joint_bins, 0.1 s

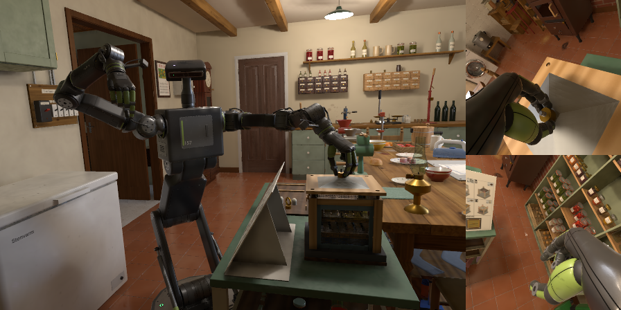R joints 11 117 25 110 111 -79 30, 376 -358 487, 0 0 -100, 100 0 0, 22, tips 15 21 124, 15 72 125, 6 43 74, -10 40 66, -21 39 60. L joints 90 22 -79 48 56 -70 43, 724 235 262, 2 3 -100, -96 -27 -2, 16, tips 15 -30 124, 24 -61 126, 7 -62 125, -10 -43 56, -22 -42 51. Torso joints 438. Base. Camera 1416 -597 514, -85 50 -17, 52 85 -4

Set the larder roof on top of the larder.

128 128 128 128 128 128 128 57 128 128 128 128 128 128 128 128 128 128 128 128 128 128 128 127 126 128 125 128 128 128 4 128 128 128 128 128 128 128 128 128 128 128 128 128 128 128 128 128 128 128
